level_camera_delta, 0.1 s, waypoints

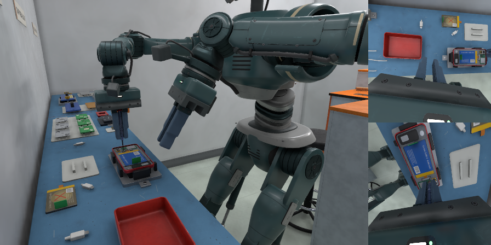R -174 208 621, 1 100 0, -92 1 -40, 9. L -37 154 424, -49 87 -11, -25 -1 97, 16. Base. Camera 290, -1 28 96, 100 2 0

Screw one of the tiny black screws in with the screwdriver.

R500496500500504500491 L499499500500499500500 B500500500
